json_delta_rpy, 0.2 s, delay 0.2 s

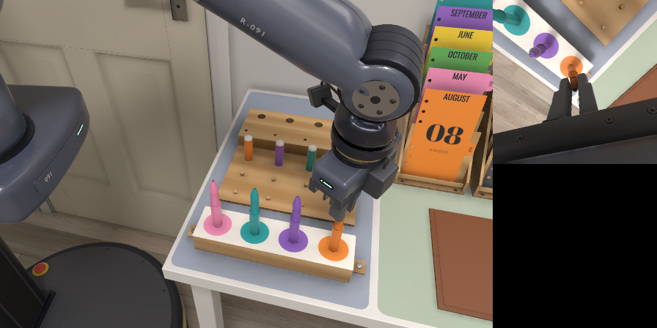R 625 -76 126, 0 13 -99, 65 75 10, 12. Base. Camera 535 -436 537, -8 72 -69, 100 10 -2

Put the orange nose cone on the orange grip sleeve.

{"arm": {"position": {"x": -0.2, "y": -0.9, "z": -1.1}, "rotation": {"roll": -3.9, "pitch": 0.0, "yaw": 4.3}, "grip": 0.08}}
